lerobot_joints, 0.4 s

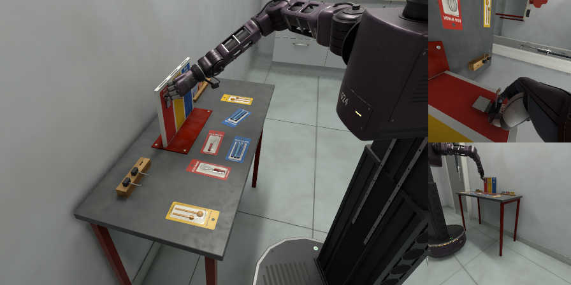R joints 81 79 -113 92 -122 -7 136, 540 -402 985, 78 -34 -52, 38 92 -3, 12, tips 14 21 105, 14 54 105, 5 38 53, -8 35 47, -19 35 43. Torso joints 747. Base. Camera 454 470 1459, -6 -78 -62, -100 9 -1
{"j1.pos": 80.7, "j2.pos": 79.2, "j3.pos": -112.9, "j4.pos": 92.5, "j5.pos": -122.3, "j6.pos": -7.1, "j7.pos": 135.6, "grip.pos": 15, "thumb_x.pos": 14.2, "thumb_y.pos": 21.5, "thumb_z.pos": 104.6, "index_x.pos": 14.0, "index_y.pos": 54.4, "index_z.pos": 105.4, "middle_x.pos": 5.4, "middle_y.pos": 37.9, "middle_z.pos": 53.2, "ring_x.pos": -8.1, "ring_y.pos": 35.4, "ring_z.pos": 47.2, "little_x.pos": -18.5, "little_y.pos": 35.0, "little_z.pos": 42.5, "t1.pos": 747.1, "forward.pos": 0.0, "left.pos": 0.0, "turn_left.pos": 0.0}

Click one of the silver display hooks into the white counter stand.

{"j1.pos": 78.3, "j2.pos": 78.5, "j3.pos": -111.4, "j4.pos": 91.6, "j5.pos": -120.5, "j6.pos": -7.9, "j7.pos": 133.6, "grip.pos": 0, "thumb_x.pos": 14.7, "thumb_y.pos": 23.4, "thumb_z.pos": 104.1, "index_x.pos": 14.0, "index_y.pos": 52.4, "index_z.pos": 105.0, "middle_x.pos": 5.5, "middle_y.pos": 37.9, "middle_z.pos": 53.1, "ring_x.pos": -8.2, "ring_y.pos": 35.9, "ring_z.pos": 47.2, "little_x.pos": -18.0, "little_y.pos": 35.1, "little_z.pos": 43.3, "t1.pos": 747.1, "forward.pos": -0.1, "left.pos": -0.1, "turn_left.pos": 0.0}
